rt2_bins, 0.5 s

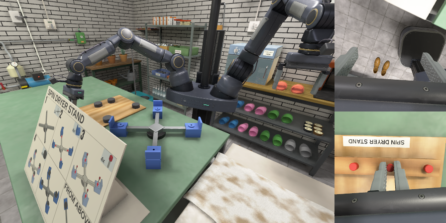R 608 -546 877, 34 -7 -94, -20 -98 0, 12. L 361 383 1068, 0 0 -100, 0 -100 0, 110. Base. Camera 1032 156 1250, -81 -34 -48, -39 92 2

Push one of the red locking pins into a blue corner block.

0 128 128 155 128 128 128 254 128 128 128 128 128 128 0 128 128 128
